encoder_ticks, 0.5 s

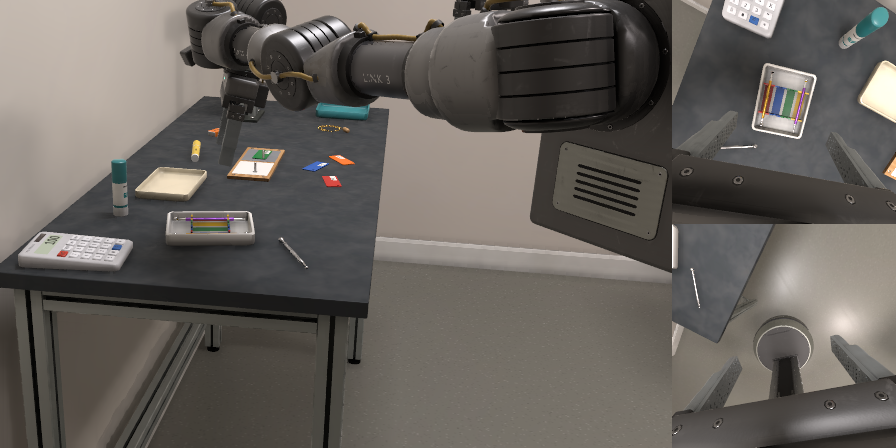R joints 143 12 -124 113 -51 40 -170, 444 -108 1110, 0 0 -100, 0 -100 0, 110. L joints 77 -5 14 23 -84 -115 -38, 707 188 947, 11 18 -98, 86 -52 0, 110. Torso joints 694. Camera -359 882 1288, 71 -62 -34, -64 -76 5
3678,2185,643,3336,1471,2506,111,110,2924,1987,2202,2308,1097,738,1613,110,694

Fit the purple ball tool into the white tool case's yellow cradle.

done
